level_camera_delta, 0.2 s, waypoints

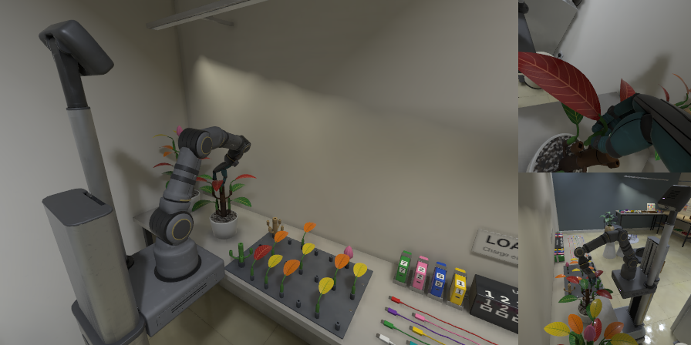R -186 427 1045, 0 100 0, -98 0 18, 3, tips 13 32 104, 21 47 105, 5 49 105. Base. Camera 715, -1 34 94, 100 2 0

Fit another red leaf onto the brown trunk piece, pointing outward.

R500514500500500500497t501507498i499496498m500497499 B500500500
